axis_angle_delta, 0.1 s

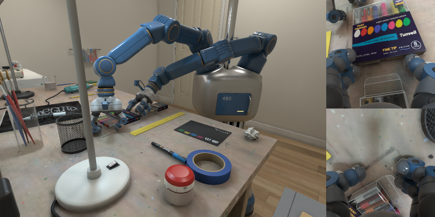R 507 -592 19, 21 3 -98, 18 -98 1, 41, tips 0 -32 108, 15 30 109, -14 32 110. L 333 -514 32, 58 -55 -60, -76 -64 -14, 70, tips 0 47 116, 15 -45 118, -16 -46 117. Camera 1102 -403 304, -94 2 -33, 2 100 2

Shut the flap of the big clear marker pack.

right position: -0.1 0.1 0.5; rotation: 0.48 0.54 -0.69 0.2; gripper: 4.0; thumb: 0.0 0.0 0.0; index: 0.0 0.0 0.0; middle: -0.1 -0.2 -0.1
left position: 0.1 0.0 0.0; rotation: -0.62 -0.54 -0.57 0.1; thumb: 0.0 0.0 0.0; index: 0.0 0.0 0.0; middle: 0.1 0.0 0.0
